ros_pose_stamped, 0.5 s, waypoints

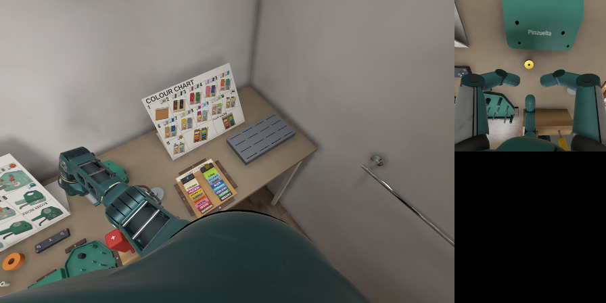R 304 532 99, 2 -4 -100, 28 -96 4, 38, tips 0 -27 137, 23 14 136, -23 14 136. Base. Head 9 57. Camera 99 11 831, 53 8 -84, 15 -99 0
pose: {position: {x: 0.3040, y: 0.5318, z: 0.0987}, orientation: {x: 0.990, y: 0.140, z: 0.005, w: 0.021}}
gripper: {position: 0.0378}
thumb: {thumb_x: 0.0000, thumb_y: -0.0275, thumb_z: 0.1366}
index: {index_x: 0.0235, index_y: 0.0135, index_z: 0.1364}
middle: {middle_x: -0.0235, middle_y: 0.0136, middle_z: 0.1364}
base: {forward: 0.0000, left: 0.0000, turn_left: 0.000}
head: {pan: 0.155, tilt: 1.001}

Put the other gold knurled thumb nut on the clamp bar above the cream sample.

pose: {position: {x: 0.3040, y: 0.5312, z: 0.0218}, orientation: {x: 0.990, y: 0.139, z: 0.005, w: 0.021}}
thumb: {thumb_x: 0.0000, thumb_y: -0.0265, thumb_z: 0.1366}
index: {index_x: 0.0232, index_y: 0.0138, index_z: 0.1365}
middle: {middle_x: -0.0238, middle_y: 0.0133, middle_z: 0.1364}
head: {pan: 0.152, tilt: 1.000}
